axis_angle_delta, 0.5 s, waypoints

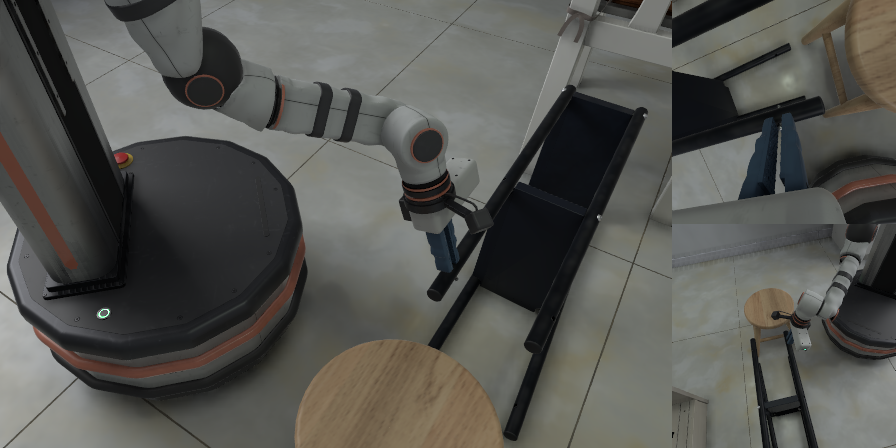R 433 -237 303, 24 -25 -94, -74 -68 -1, 9. Camera 183 -688 912, 13 67 -73, 98 -20 -1

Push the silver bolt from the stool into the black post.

position: 0.0 0.0 0.0; rotation: 1.00 0.02 0.04 0.1; gripper: 3.0
